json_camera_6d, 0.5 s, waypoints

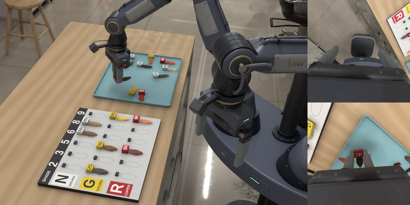R -134 -93 1511, -4 80 60, -49 -54 68, 23. L 142 92 884, -3 80 59, -59 -49 64, 110. Camera 1748, 3 -80 -59
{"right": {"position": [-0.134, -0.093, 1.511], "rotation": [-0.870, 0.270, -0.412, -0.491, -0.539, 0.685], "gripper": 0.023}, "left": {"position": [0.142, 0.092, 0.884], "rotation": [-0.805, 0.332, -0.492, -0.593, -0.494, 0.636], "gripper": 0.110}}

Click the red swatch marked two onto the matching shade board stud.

{"right": {"position": [-0.123, 0.014, 1.363], "rotation": [-0.977, 0.101, -0.188, -0.211, -0.585, 0.783], "gripper": 0.000}, "left": {"position": [0.142, 0.092, 0.884], "rotation": [-0.805, 0.332, -0.492, -0.593, -0.495, 0.635], "gripper": 0.110}}
